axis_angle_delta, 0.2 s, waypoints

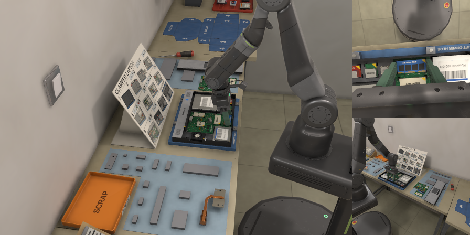R 381 10 840, -24 -8 -97, -33 94 0, 62. Base. Camera -28 1139 1744, 40 -69 -60, -87 -48 -2

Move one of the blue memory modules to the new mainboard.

position: -0.1 0.0 -0.7; rotation: -0.88 -0.47 0.07 0.1; gripper: 5.2
base: 0.0 0.0 0.0
